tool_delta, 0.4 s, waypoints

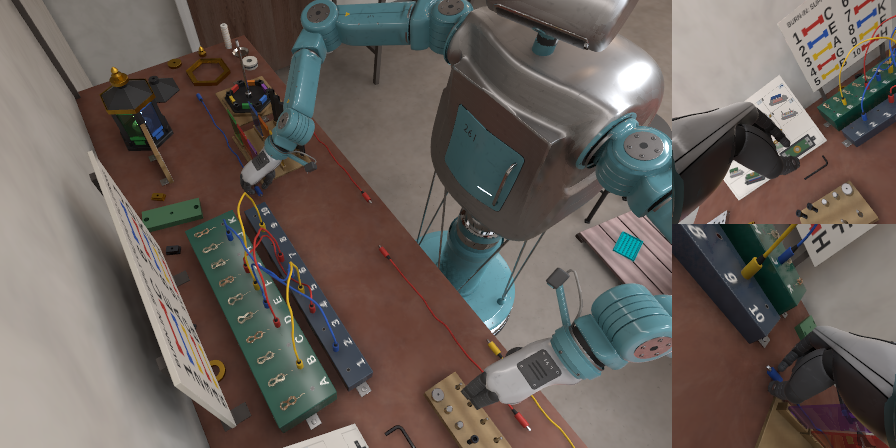R -217 871 700, -16 97 20, -86 -4 -51, 10, tips 15 29 124, 15 65 126, 6 44 75. L 196 644 149, -22 97 6, 85 16 51, 9, tips 15 -30 124, 16 -64 125, 6 -43 74. Base. Camera 890, -1 83 56, 100 2 0

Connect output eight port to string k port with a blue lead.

R501500504500500500498t500502500i500496500m500500500 L500500500500500500501t500500500i500500500m500500500 B499500500
